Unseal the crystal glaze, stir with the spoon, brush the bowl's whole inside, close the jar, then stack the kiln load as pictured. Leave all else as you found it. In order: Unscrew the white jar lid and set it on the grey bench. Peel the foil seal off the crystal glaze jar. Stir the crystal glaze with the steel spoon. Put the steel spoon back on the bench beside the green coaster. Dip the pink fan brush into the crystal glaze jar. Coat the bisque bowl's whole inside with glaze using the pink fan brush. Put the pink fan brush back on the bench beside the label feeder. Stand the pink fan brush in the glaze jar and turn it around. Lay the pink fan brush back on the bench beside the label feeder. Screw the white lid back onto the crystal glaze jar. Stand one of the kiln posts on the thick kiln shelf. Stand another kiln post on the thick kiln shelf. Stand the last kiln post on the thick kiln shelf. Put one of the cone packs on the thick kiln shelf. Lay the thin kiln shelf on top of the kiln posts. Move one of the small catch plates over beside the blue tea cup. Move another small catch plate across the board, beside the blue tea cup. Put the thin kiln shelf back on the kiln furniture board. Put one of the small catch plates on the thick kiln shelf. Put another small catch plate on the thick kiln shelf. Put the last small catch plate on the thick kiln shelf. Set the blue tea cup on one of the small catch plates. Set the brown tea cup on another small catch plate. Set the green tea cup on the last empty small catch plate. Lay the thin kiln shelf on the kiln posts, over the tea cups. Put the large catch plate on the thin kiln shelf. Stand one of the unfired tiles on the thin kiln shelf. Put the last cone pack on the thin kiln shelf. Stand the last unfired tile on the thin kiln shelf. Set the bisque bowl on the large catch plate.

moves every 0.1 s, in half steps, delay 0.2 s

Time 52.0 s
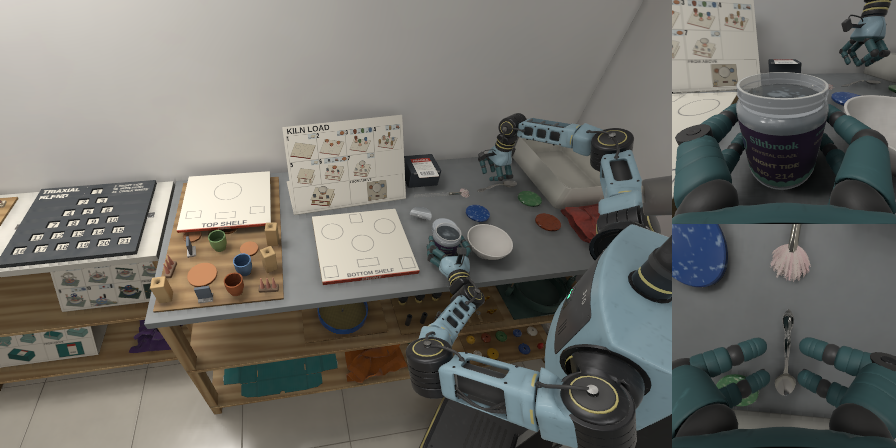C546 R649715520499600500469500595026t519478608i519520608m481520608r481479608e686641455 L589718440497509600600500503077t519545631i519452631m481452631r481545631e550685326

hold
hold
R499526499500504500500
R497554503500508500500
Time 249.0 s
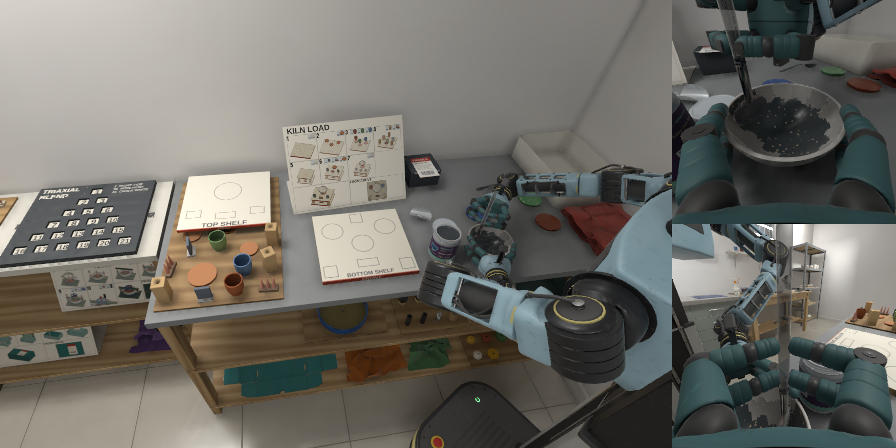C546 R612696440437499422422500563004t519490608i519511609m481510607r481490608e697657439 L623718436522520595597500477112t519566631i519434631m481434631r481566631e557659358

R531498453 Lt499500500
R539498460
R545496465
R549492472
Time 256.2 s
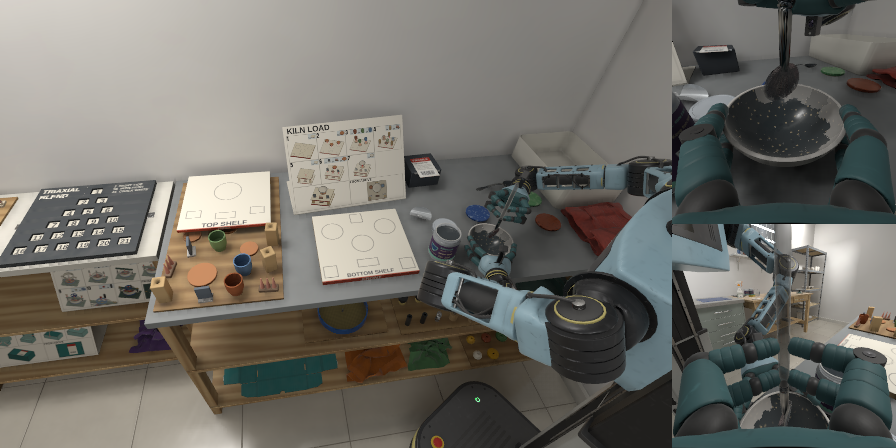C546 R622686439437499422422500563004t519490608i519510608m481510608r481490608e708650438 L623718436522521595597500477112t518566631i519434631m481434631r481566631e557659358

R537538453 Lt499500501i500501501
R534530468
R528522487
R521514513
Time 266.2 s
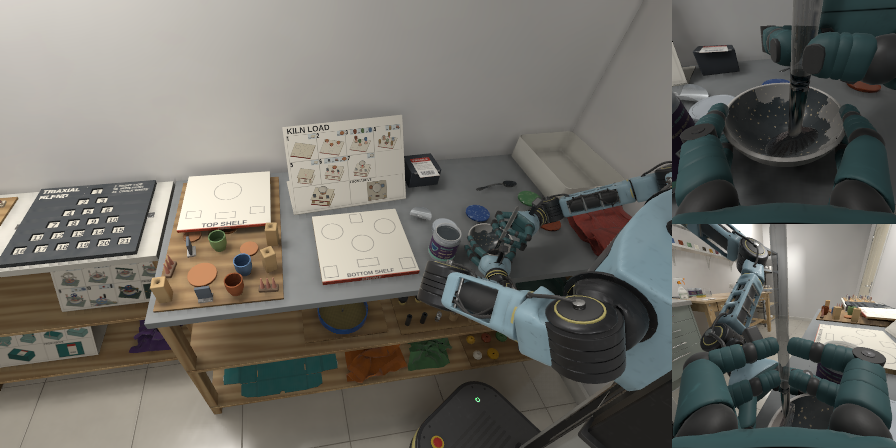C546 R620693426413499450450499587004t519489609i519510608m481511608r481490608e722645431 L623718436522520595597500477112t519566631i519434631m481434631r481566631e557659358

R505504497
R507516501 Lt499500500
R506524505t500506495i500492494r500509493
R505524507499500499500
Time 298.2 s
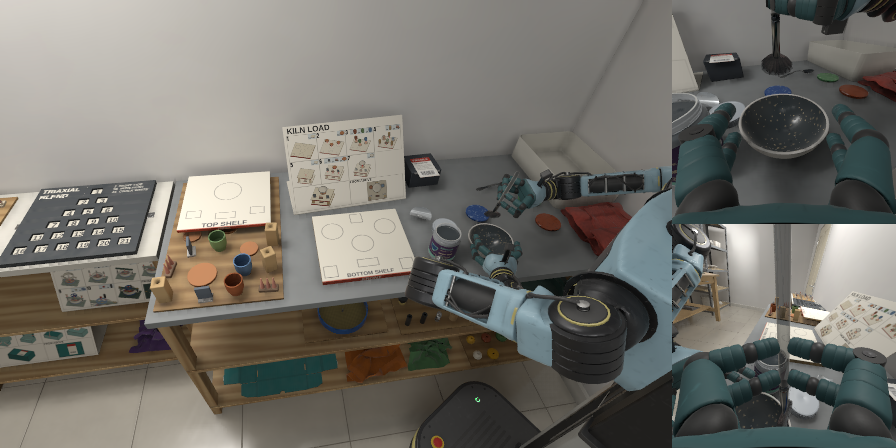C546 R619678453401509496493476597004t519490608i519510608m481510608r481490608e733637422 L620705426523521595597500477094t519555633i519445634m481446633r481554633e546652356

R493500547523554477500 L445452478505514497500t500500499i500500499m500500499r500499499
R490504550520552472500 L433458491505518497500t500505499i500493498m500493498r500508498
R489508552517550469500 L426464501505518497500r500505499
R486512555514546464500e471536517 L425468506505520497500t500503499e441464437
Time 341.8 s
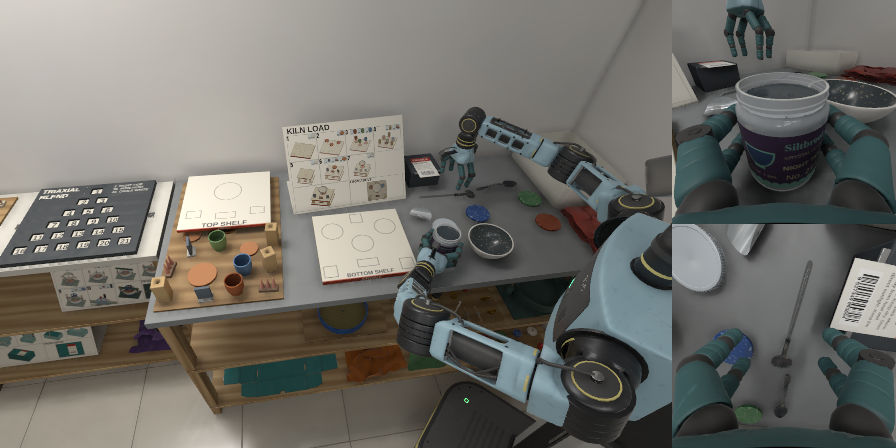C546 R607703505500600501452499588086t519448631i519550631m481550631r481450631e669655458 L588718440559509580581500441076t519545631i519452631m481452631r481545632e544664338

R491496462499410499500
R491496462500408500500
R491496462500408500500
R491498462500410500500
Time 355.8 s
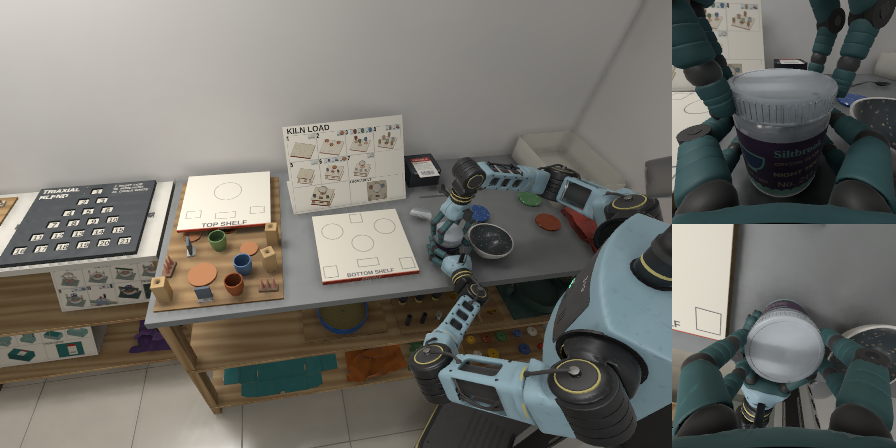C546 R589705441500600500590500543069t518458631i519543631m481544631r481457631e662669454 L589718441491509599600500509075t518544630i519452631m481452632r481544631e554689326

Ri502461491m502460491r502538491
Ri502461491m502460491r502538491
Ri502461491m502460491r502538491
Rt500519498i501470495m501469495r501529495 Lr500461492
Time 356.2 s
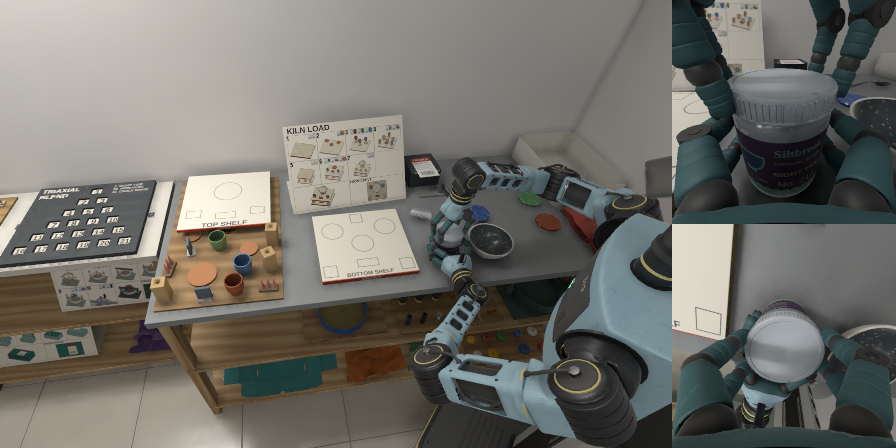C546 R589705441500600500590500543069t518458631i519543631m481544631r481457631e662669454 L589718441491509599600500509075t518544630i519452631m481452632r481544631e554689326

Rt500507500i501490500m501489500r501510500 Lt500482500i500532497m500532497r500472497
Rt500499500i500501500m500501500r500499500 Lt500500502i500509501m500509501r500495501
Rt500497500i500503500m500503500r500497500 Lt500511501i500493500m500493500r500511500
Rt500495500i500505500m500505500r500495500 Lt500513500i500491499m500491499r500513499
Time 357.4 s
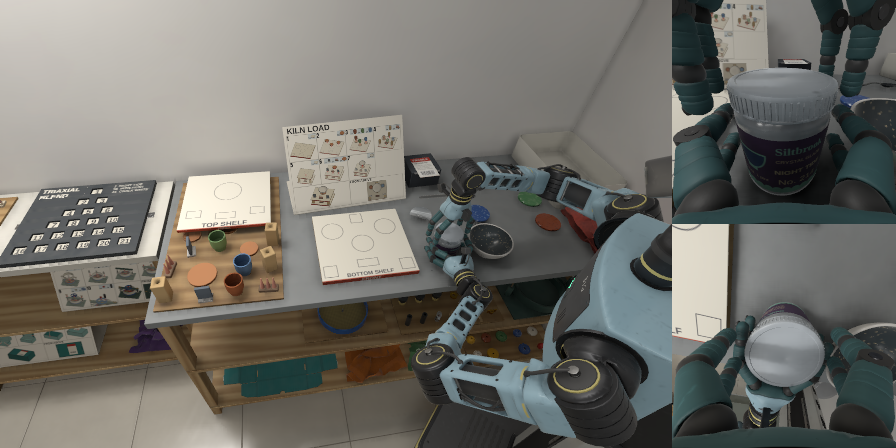C546 R589706442500600500592500539098t519443631i519557631m481558631r481442631e662669454 L590718440487509599599500513099t518558631i519442631m481443631r481558631e555690326

R500462497500454500500 L503476449e461470489
R500450497500444500500e494464513 L504470445e458464490
R503442497500436500500e495444517 L502458440e453454493
R501436499500432500500e498430520 L501446436e447440496
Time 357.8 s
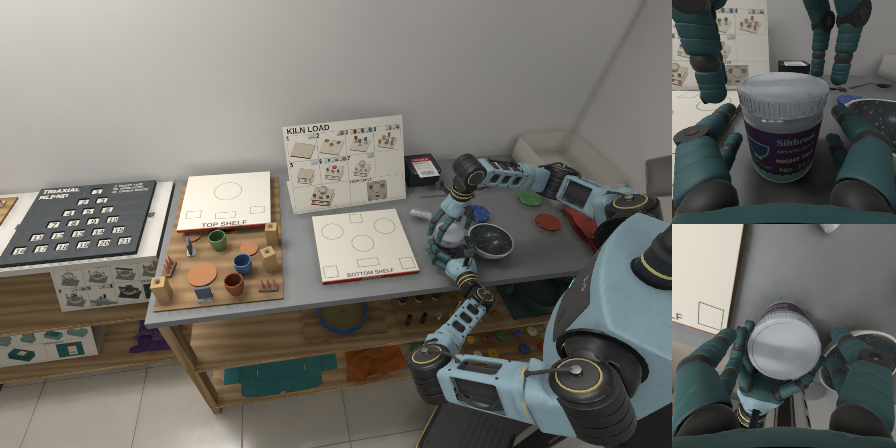C546 R588701441500600500582500557098t519443631i519557631m481557631r481443631e661665455 L590715434487509599599500513099t518558631i519442631m481443631r481558631e549686324

R501434499500430500500e497426519 L499434435e448430499
R500436497500434500500e496436513 L498430436e452426500
R500456497500454500500e496460507 L496450456e467446500
L499474477e485472502
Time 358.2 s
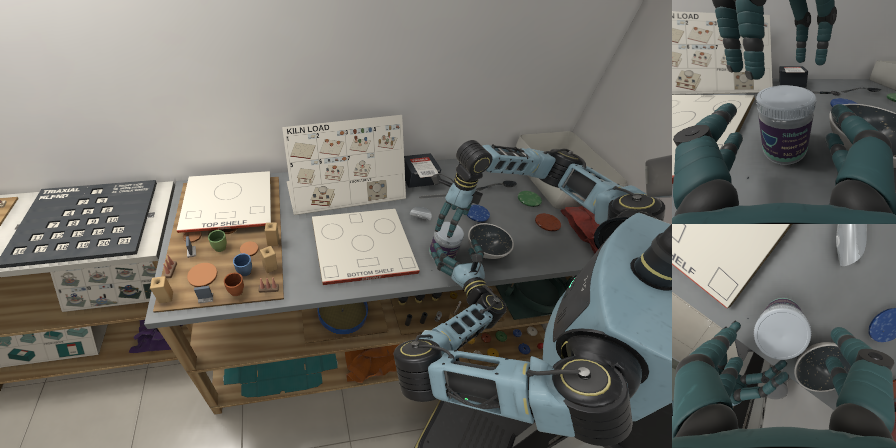C546 R588688442500600500546500589098t519443631i519557631m481557631r481443631e660653458 L590704421487509599599500513099t518558631i519442631m481443631r481558631e540674323

R501494499
hold
hold
hold
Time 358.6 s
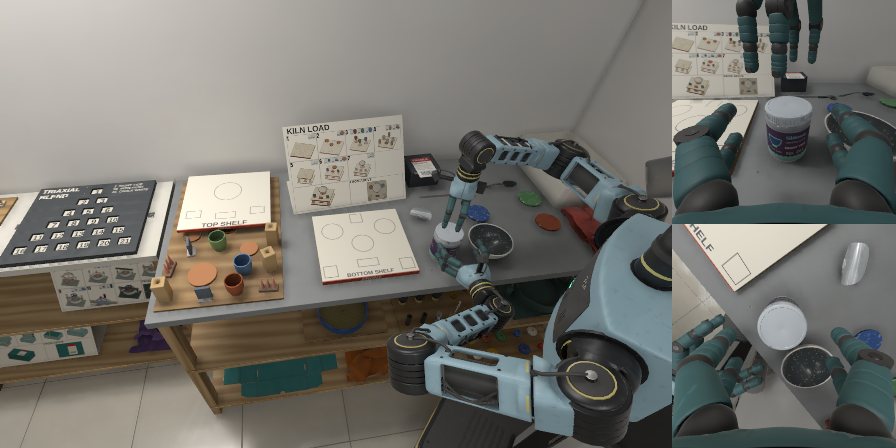C546 R589686442500600500537500593098t519443631i519557631m481557631r481443631e660651458 L590701419487509599599500513099t518558631i519442631m481443631r481558631e538671323

hold
hold
hold
hold
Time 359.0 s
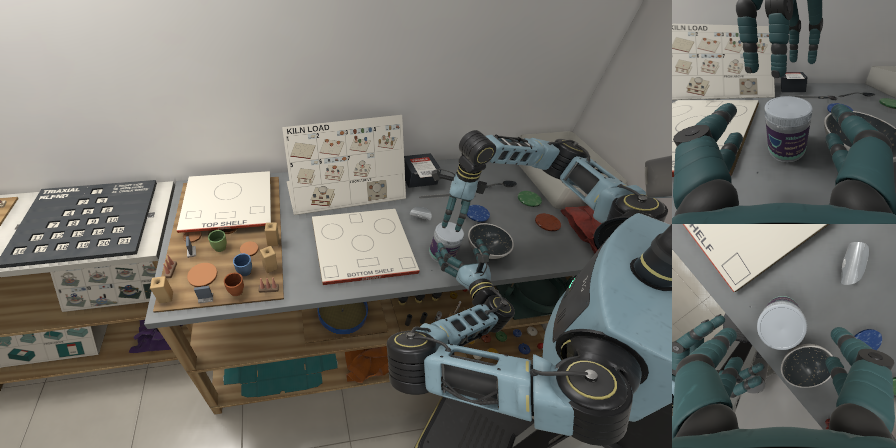C546 R589686442500600500537500593098t519443631i519557631m481557631r481443631e660651458 L590701419487509599599500513099t518558631i519442631m481443631r481558631e538671323

hold
hold
hold
hold
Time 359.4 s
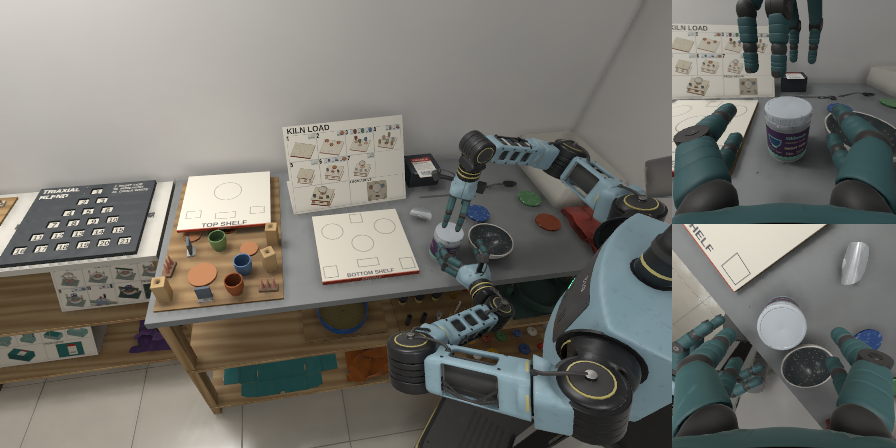C546 R589686442500600500538500593098t519443631i519557631m481557631r481443631e660651458 L590701419487509599599500513099t518558631i519442631m481443631r481558631e538671323

hold
hold
hold
hold
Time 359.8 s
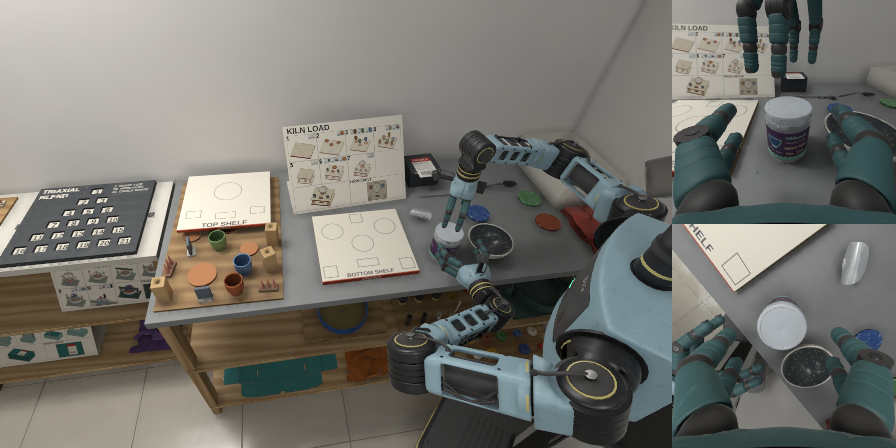C546 R589686442500600500538500593098t519443631i519557631m481557631r481443631e660651458 L590701419487509599599500513099t518558631i519442631m481443631r481558631e538671323

hold
hold
hold
hold
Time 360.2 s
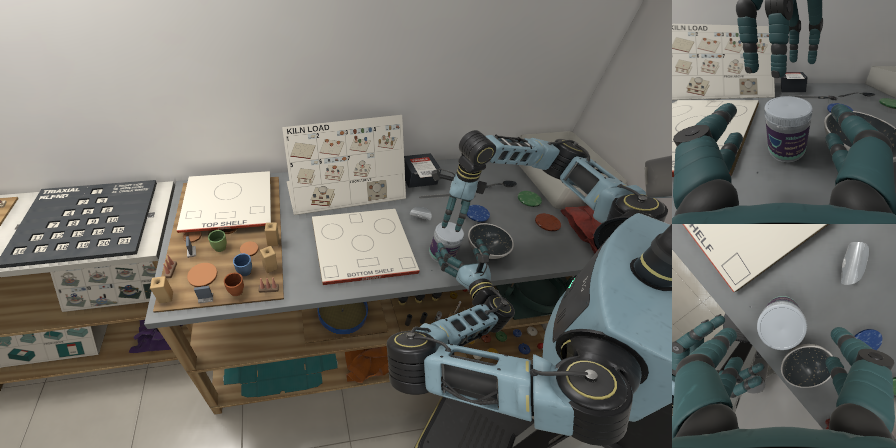C546 R589686442500600500538500593098t519443631i519557631m481557631r481443631e660651458 L590701419487509599599500513099t518558631i519442631m481443631r481558631e538671323

hold
hold
hold
hold
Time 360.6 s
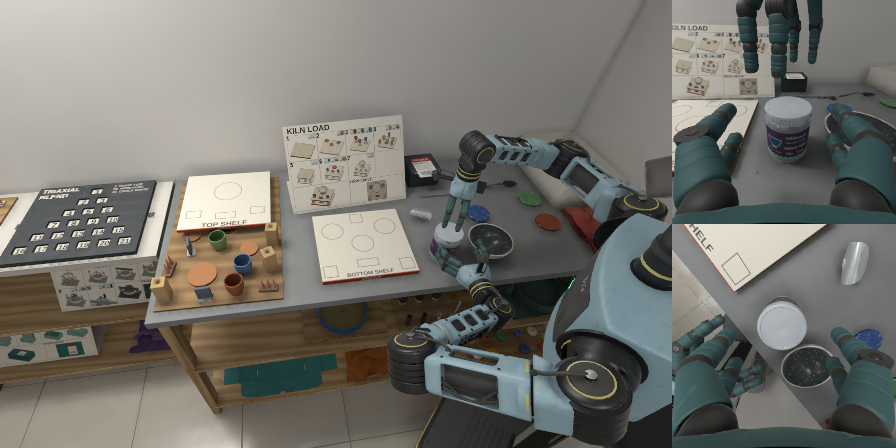C546 R589686442500600500538500593098t519443631i519557631m481557631r481443631e660651458 L590701419487509599599500513099t518558631i519442631m481443631r481558631e538671323

hold
hold
hold
hold
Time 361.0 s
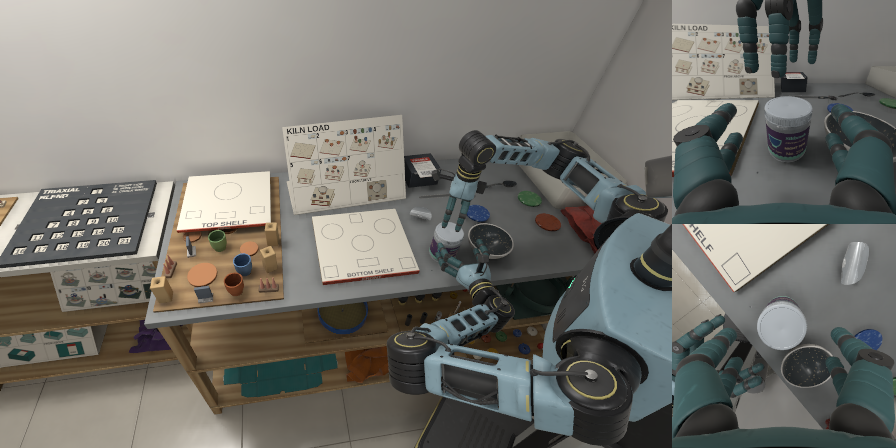C546 R589686442500600500538500593098t519443631i519557631m481557631r481443631e660651458 L590701419487509599599500513099t518558631i519442631m481443631r481558631e538671323

hold
hold
hold
hold
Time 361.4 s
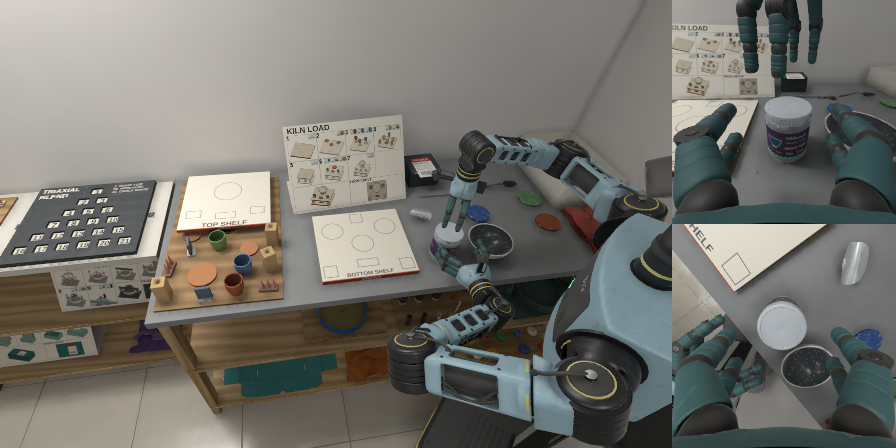C546 R589686442500600500538500593098t519443631i519557631m481557631r481443631e660651458 L590701419487509599599500513099t518558631i519442631m481443631r481558631e538671323

hold
hold
hold
hold
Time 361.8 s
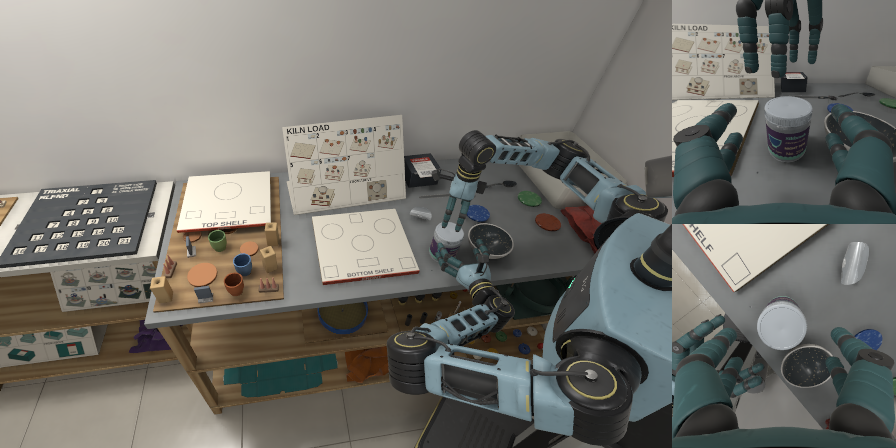C546 R589686442500600500538500593098t519443631i519557631m481557631r481443631e660651458 L590701419487509599599500513099t518558631i519442631m481443631r481558631e538671323

hold
hold
hold
hold
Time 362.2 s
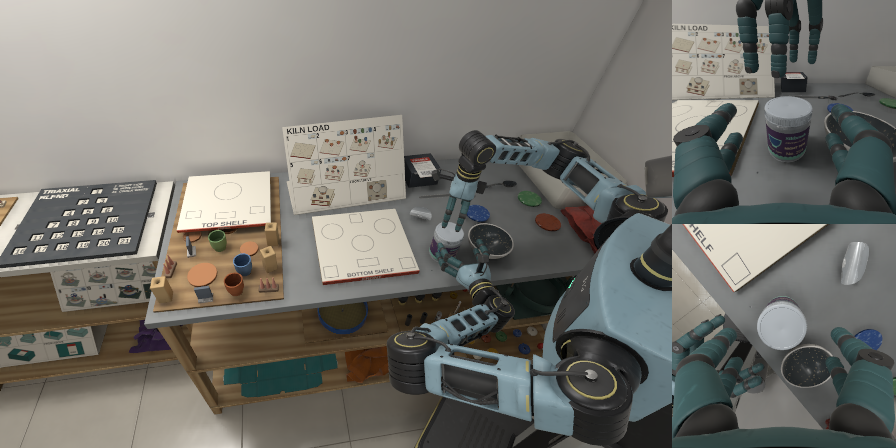C546 R589686442500600500538500593098t519443631i519557631m481557631r481443631e660651458 L590701419487509599599500513099t518558631i519442631m481443631r481558631e538671323

hold
hold
hold
hold
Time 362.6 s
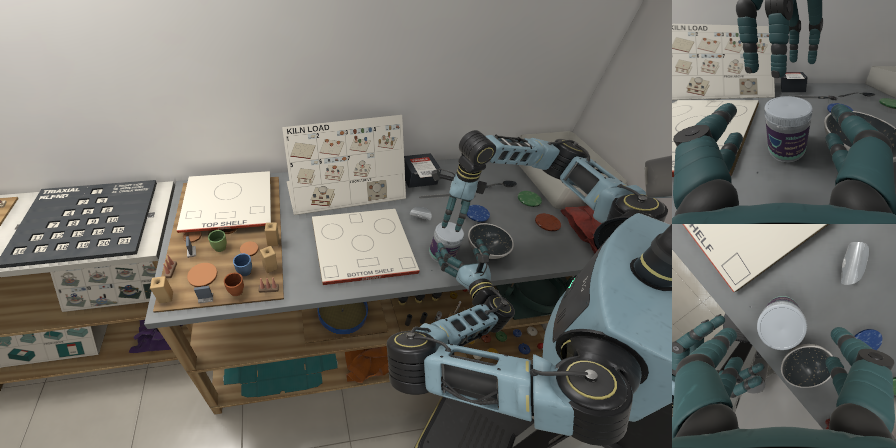C546 R589686442500600500538500593098t519443631i519557631m481557631r481443631e660651458 L590701419487509599599500513099t518558631i519442631m481443631r481558631e538671323

hold
hold
hold
hold
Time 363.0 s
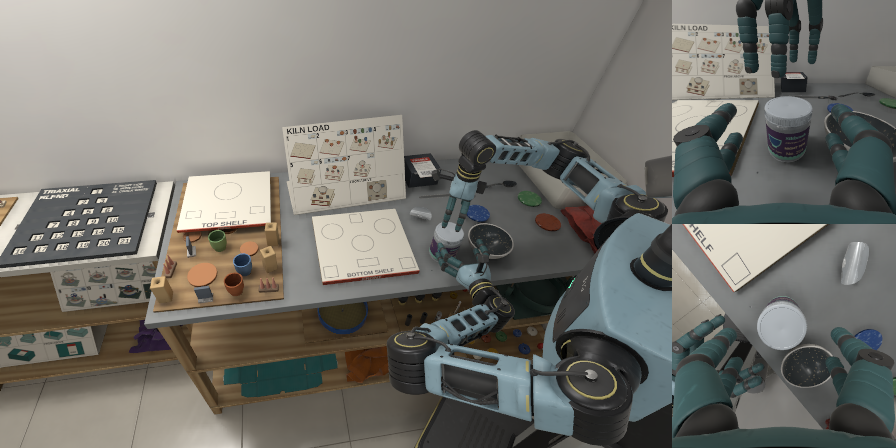C546 R589686442500600500538500593098t519443631i519557631m481557631r481443631e660651458 L590701419487509599599500513099t518558631i519442631m481443631r481558631e538671323

hold
hold
hold
hold
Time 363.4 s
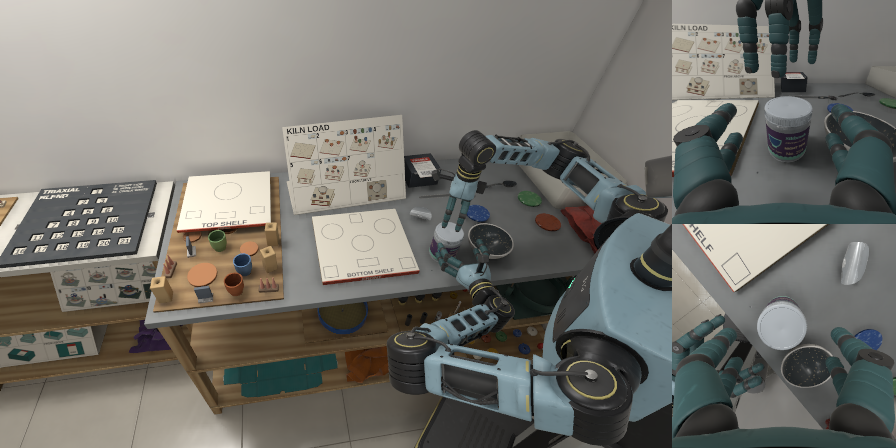C546 R589686442500600500538500593098t519443631i519557631m481557631r481443631e660651458 L590701419487509599599500513099t518558631i519442631m481443631r481558631e538671323

hold
hold
hold
hold
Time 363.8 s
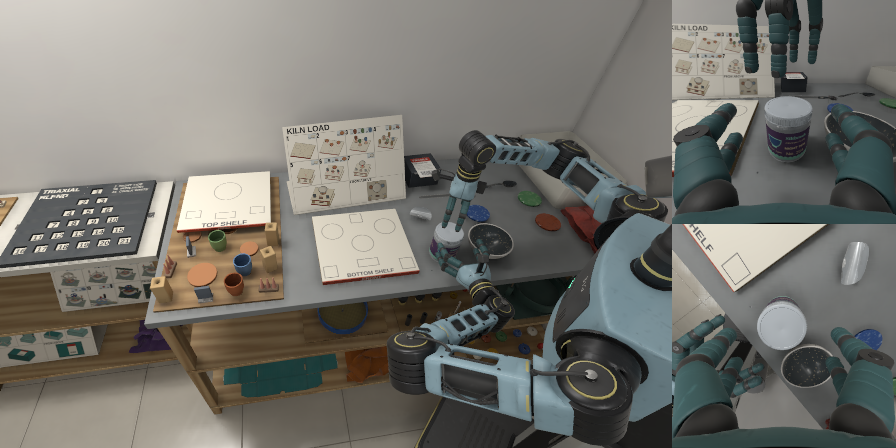C546 R589686442500600500538500593098t519443631i519557631m481557631r481443631e660651458 L590701419487509599599500513099t518558631i519442631m481443631r481558631e538671323

hold
hold
hold
hold
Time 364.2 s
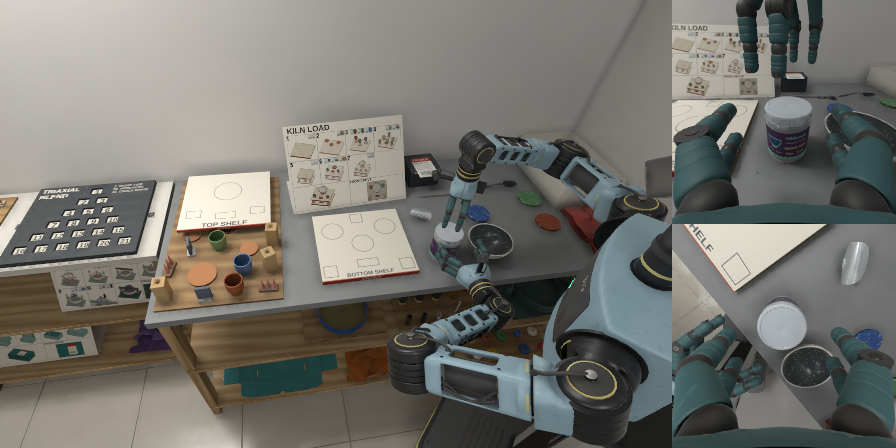C546 R589686442500600500538500593098t519443631i519557631m481557631r481443631e660651458 L590701419487509599599500513099t518558631i519442631m481443631r481558631e538671323

hold
hold
hold
hold
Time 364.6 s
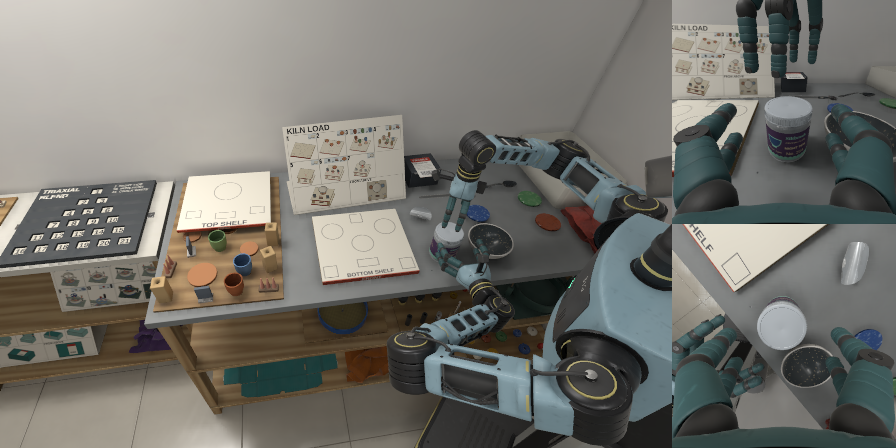C546 R589686442500600500538500593098t519443631i519557631m481557631r481443631e660651458 L590701419487509599599500513099t518558631i519442631m481443631r481558631e538671323

hold
hold
hold
hold
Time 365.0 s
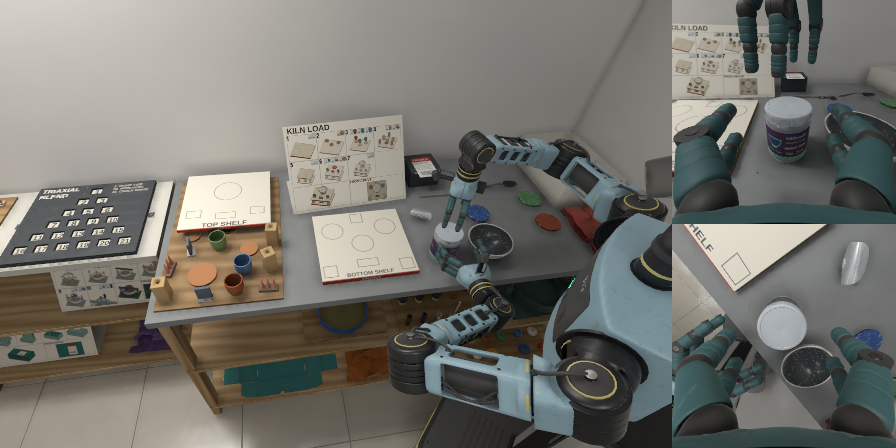C546 R589686442500600500538500593098t519443631i519557631m481557631r481443631e660651458 L590701419487509599599500513099t518558631i519442631m481443631r481558631e538671323

hold
hold
hold
hold
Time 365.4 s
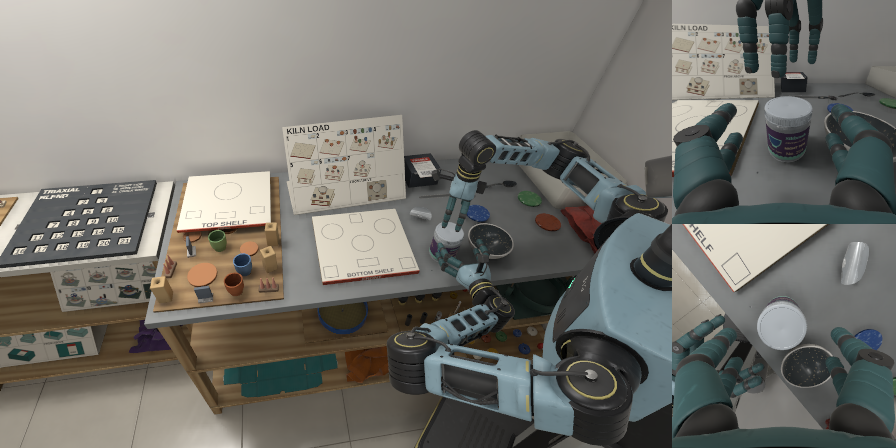C546 R589686442500600500538500593098t519443631i519557631m481557631r481443631e660651458 L590701419487509599599500513099t518558631i519442631m481443631r481558631e538671323

hold
hold
hold
hold
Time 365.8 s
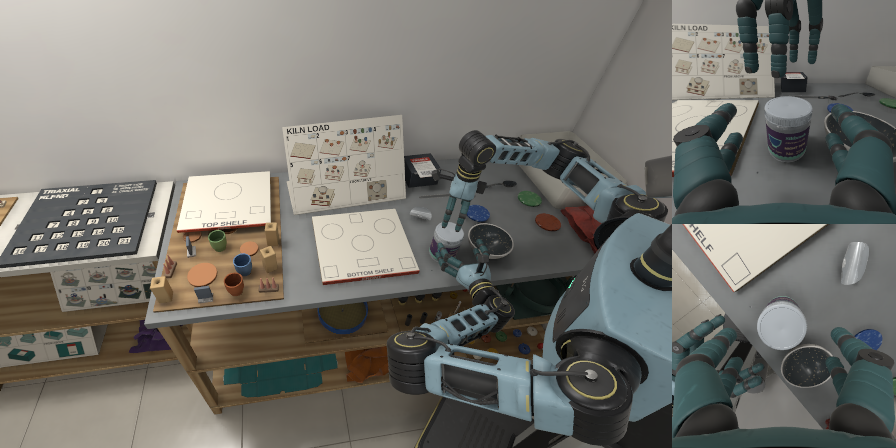C546 R589686442500600500538500593098t519443631i519557631m481557631r481443631e660651458 L590701419487509599599500513099t518558631i519442631m481443631r481558631e538671323

hold
hold
hold
hold
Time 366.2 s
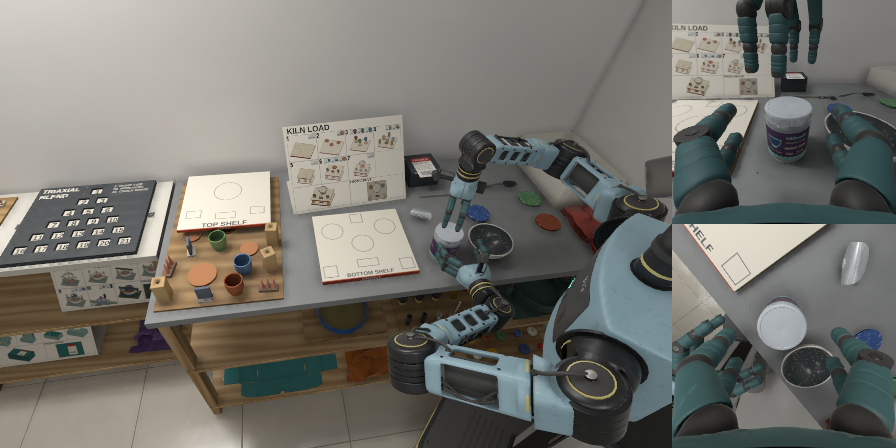C546 R589686442500600500538500593098t519443631i519557631m481557631r481443631e660651458 L590701419487509599599500513099t518558631i519442631m481443631r481558631e538671323

hold
hold
hold
hold
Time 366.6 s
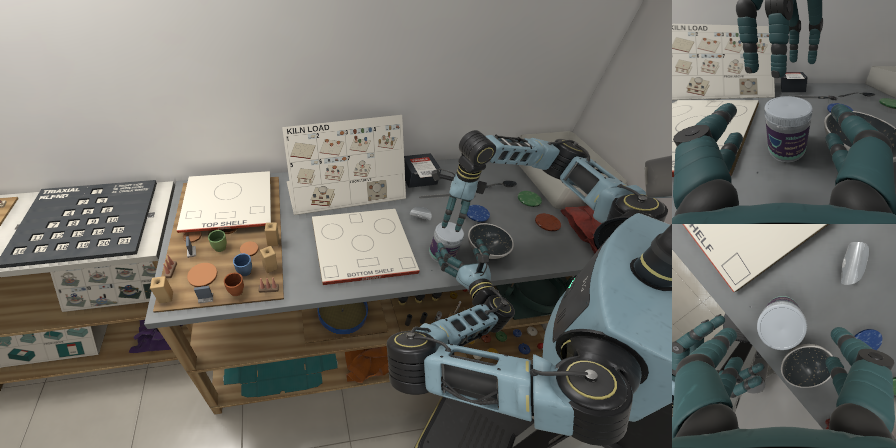C546 R589686442500600500538500593098t519443631i519557631m481557631r481443631e660651458 L590701419487509599599500513099t518558631i519442631m481443631r481558631e538671323

hold
hold
hold
hold
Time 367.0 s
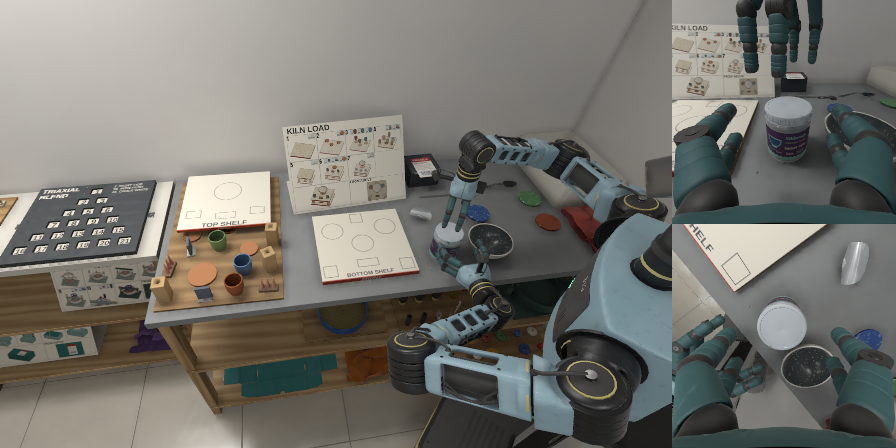C546 R589686442500600500538500593098t519443631i519557631m481557631r481443631e660651458 L590701419487509599599500513099t518558631i519442631m481443631r481558631e538671323

hold
hold
hold
hold
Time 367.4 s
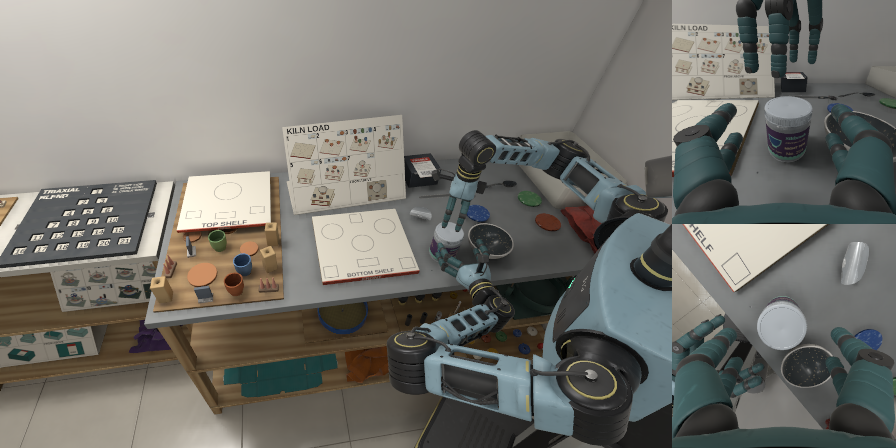C546 R589686442500600500538500593098t519443631i519557631m481557631r481443631e660651458 L590701419487509599599500513099t518558631i519442631m481443631r481558631e538671323

hold
hold
hold
hold
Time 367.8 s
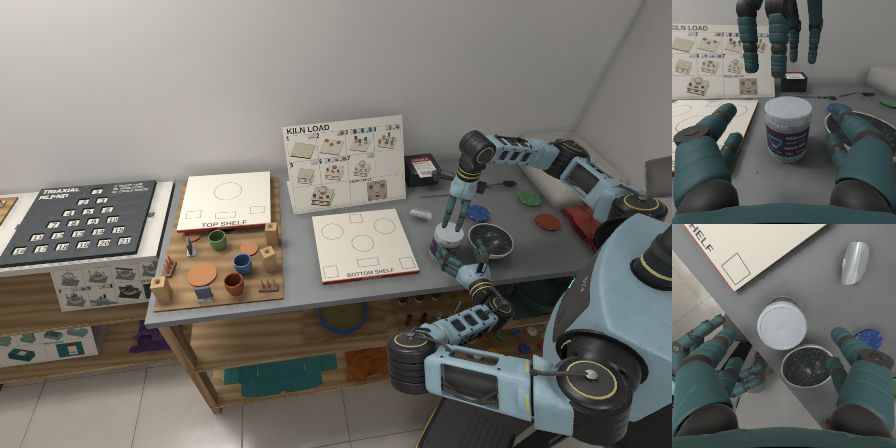C546 R589686442500600500538500593098t519443631i519557631m481557631r481443631e660651458 L590701419487509599599500513099t518558631i519442631m481443631r481558631e538671323

hold
hold
hold
hold
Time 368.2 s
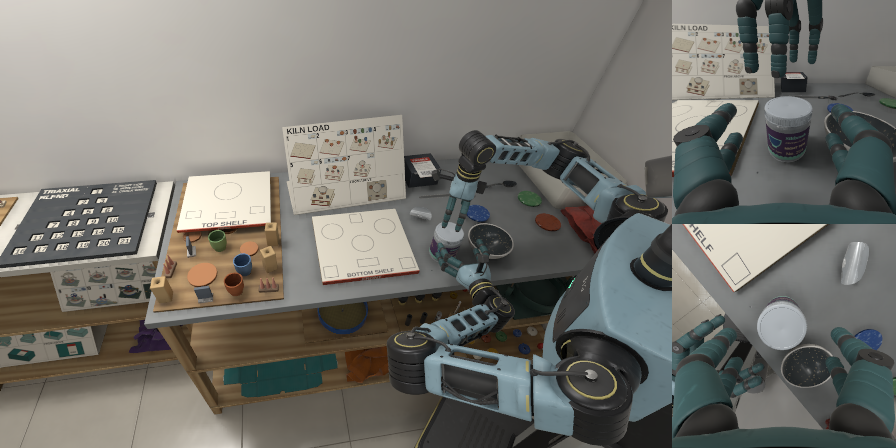C546 R589686442500600500538500593098t519443631i519557631m481557631r481443631e660651458 L590701419487509599599500513099t518558631i519442631m481443631r481558631e538671323

hold
hold
hold
hold
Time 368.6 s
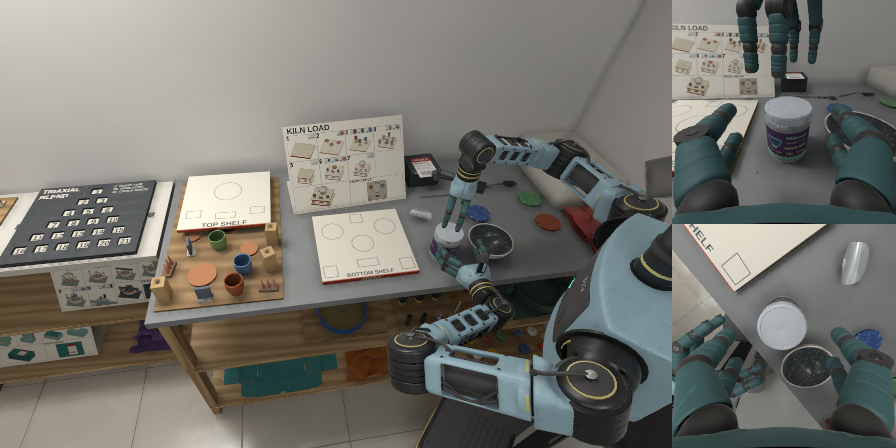C546 R589686442500600500538500593098t519443631i519557631m481557631r481443631e660651458 L590701419487509599599500513099t518558631i519442631m481443631r481558631e538671323

hold
hold
hold
hold
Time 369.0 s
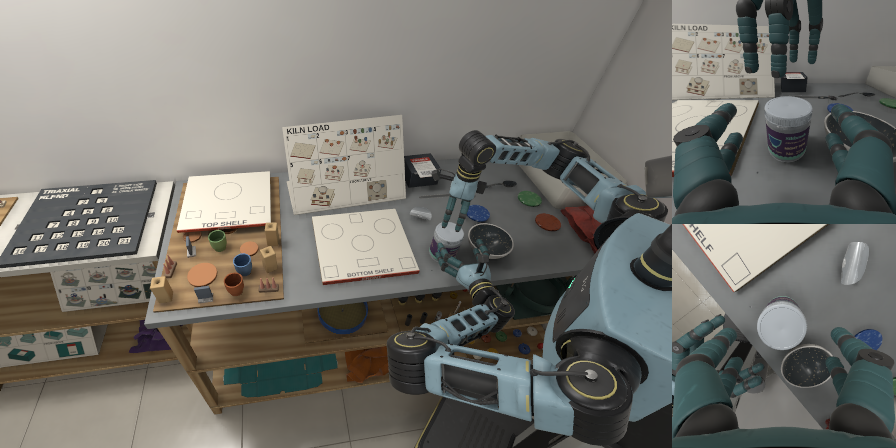C546 R589686442500600500538500593098t519443631i519557631m481557631r481443631e660651458 L590701419487509599599500513099t518558631i519442631m481443631r481558631e538671323

hold
hold
hold
hold
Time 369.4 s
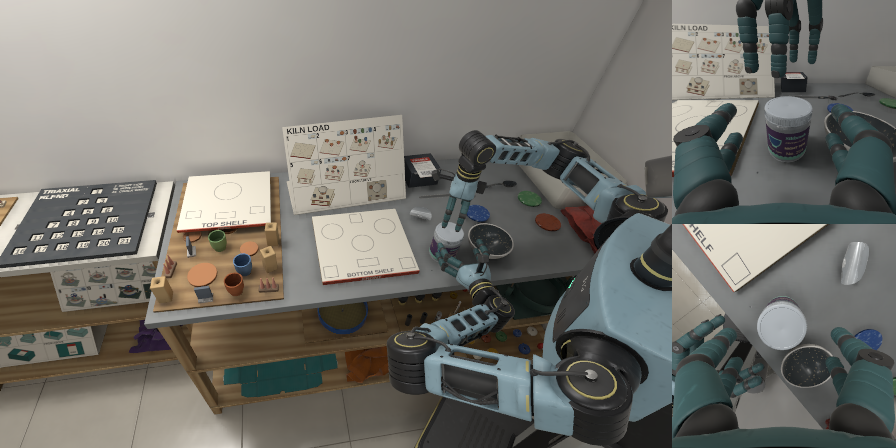C546 R589686442500600500538500593098t519443631i519557631m481557631r481443631e660651458 L590701419487509599599500513099t518558631i519442631m481443631r481558631e538671323

hold
hold
hold
hold
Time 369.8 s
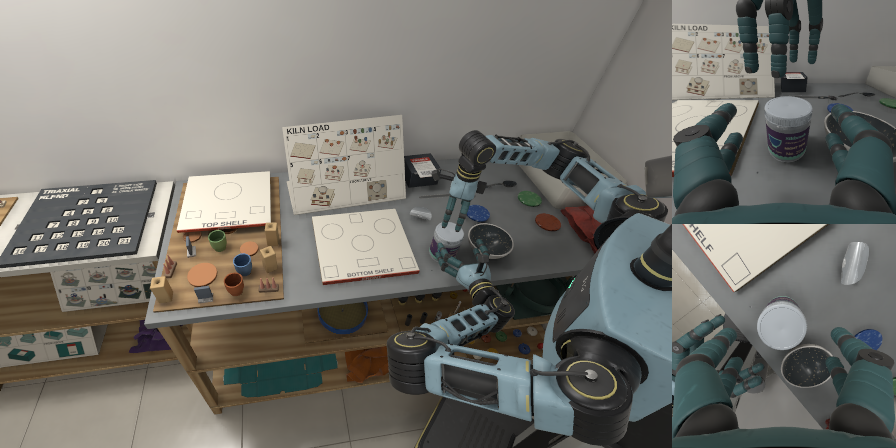C546 R589686442500600500538500593098t519443631i519557631m481557631r481443631e660651458 L590701419487509599599500513099t518558631i519442631m481443631r481558631e538671323

hold
hold
hold
hold
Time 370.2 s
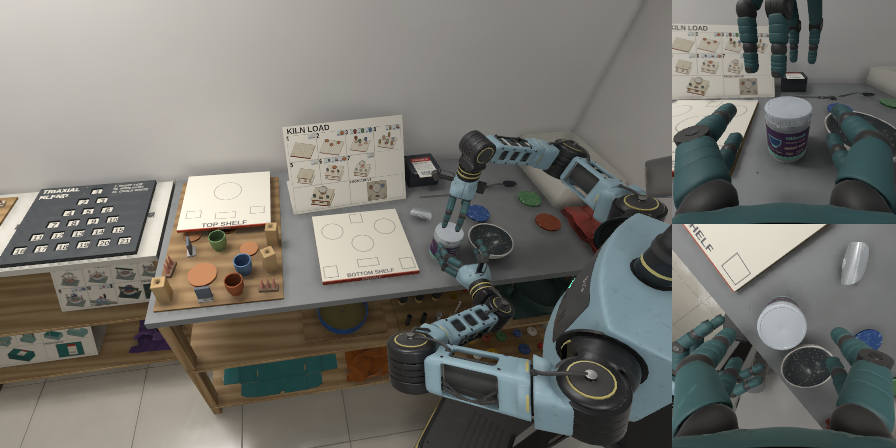C546 R589686442500600500538500593098t519443631i519557631m481557631r481443631e660651458 L590701419487509599599500513099t518558631i519442631m481443631r481558631e538671323

hold
hold
hold
hold
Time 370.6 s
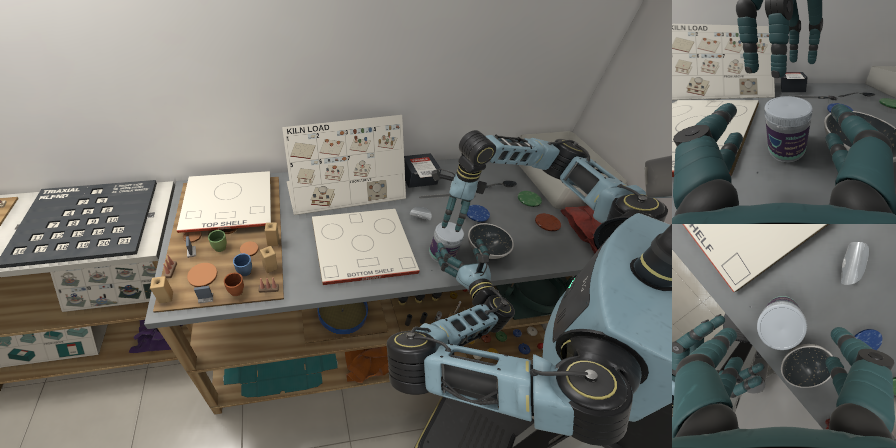C546 R589686442500600500538500593098t519443631i519557631m481557631r481443631e660651458 L590701419487509599599500513099t518558631i519442631m481443631r481558631e538671323

hold
hold
hold
hold
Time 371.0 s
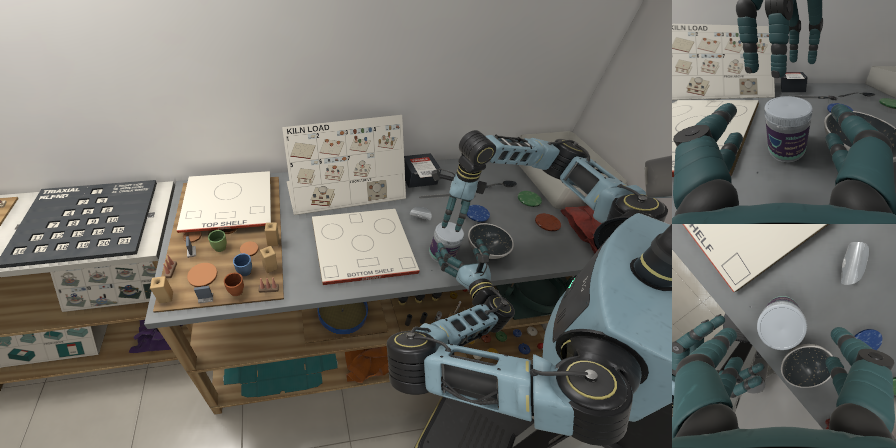C546 R589686442500600500538500593098t519443631i519557631m481557631r481443631e660651458 L590701419487509599599500513099t518558631i519442631m481443631r481558631e538671323

hold
hold
hold
hold
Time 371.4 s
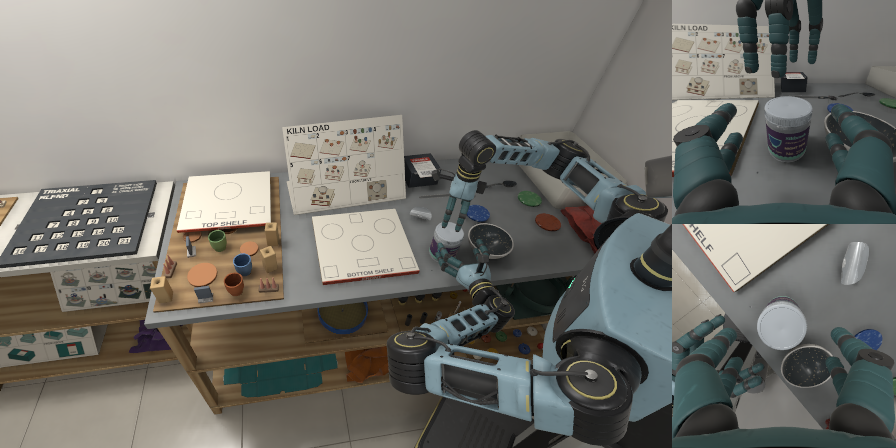C546 R589686442500600500538500593098t519443631i519557631m481557631r481443631e660651458 L590701419487509599599500513099t518558631i519442631m481443631r481558631e538671323

hold
hold
hold
hold
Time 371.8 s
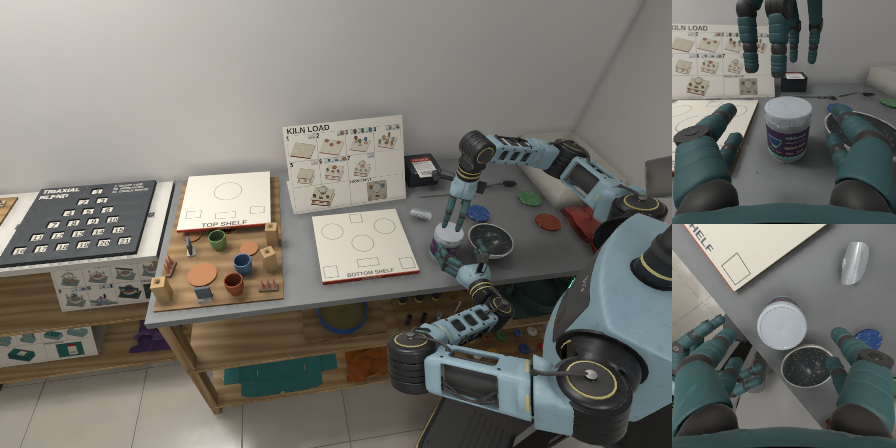C546 R589686442500600500538500593098t519443631i519557631m481557631r481443631e660651458 L590701419487509599599500513099t518558631i519442631m481443631r481558631e538671323

hold
hold
Le502514489
Le506528476
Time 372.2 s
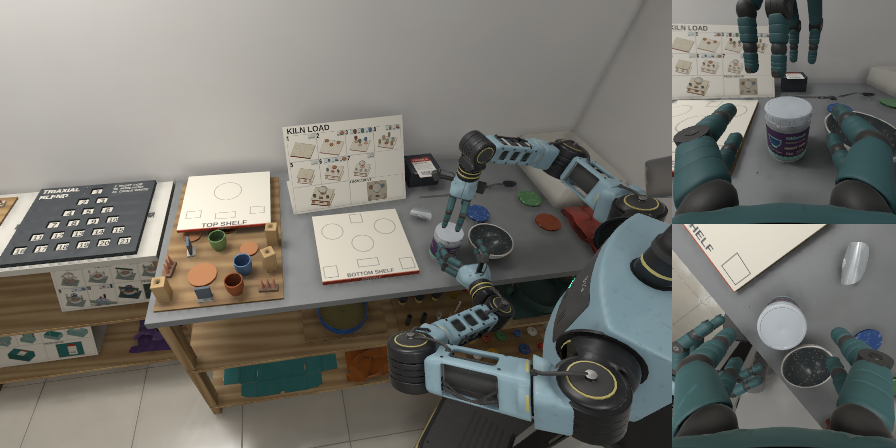C546 R589686442500600500538500593098t519443631i519557631m481557631r481443631e660651458 L590701419487509599599500513099t518558631i519442631m481443631r481558631e538671323

R503498497500494500500 L494498495501504496500t500492500i500507500m500507500r500493500e500534455
R514494502500470500500 L469492480506522481500t500487500i500512500m500512500r500488500e474506415
R525492509500446500500 L443484465508542467500t500488500i500512500m500512500r500488500e452472379
R529490513500432500500 L427478453500556457500t500488500i500512500m500512500r500488500
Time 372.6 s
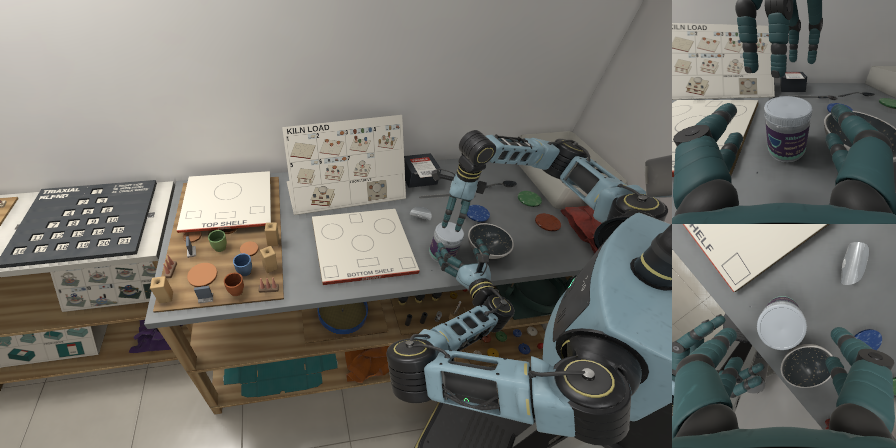C546 R589686442500600500535500594098t519443631i519557631m481557631r481443631e661650458 L589701419489509599599498512092t518554631i519445631m481446631r481555631e537675316

R529490513500430500500 L425478452489558458500t500488500i500512500m500512500r500488500
R528490511500438500500 L434482457478550467500t500488500i500512500m500512500r500488500
R525492509501448499500 L446486465472538477500t500495500i500511500m500511500r500489500
R522492509501454499500 L449490470467530483500t500495500i500505500m500505500r500495500
